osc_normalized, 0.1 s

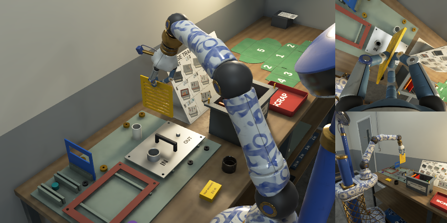R 604 -171 351, 35 1 -94, 2 -100 -1, 1, tips 0 -12 146, 6 4 145, -6 4 144. Base. Camera -134 716 1057, 50 -64 -59, -79 -61 -1

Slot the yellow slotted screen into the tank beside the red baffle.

[-0.001, 0.002, 0.001, 0.000, 0.000, 0.000, 0.97, 0.000, 0.000, 0.000, 0.000, 0.000, 0.000, 0.000, 0.000, 0.000, 0.000, -0.027, 0.000]
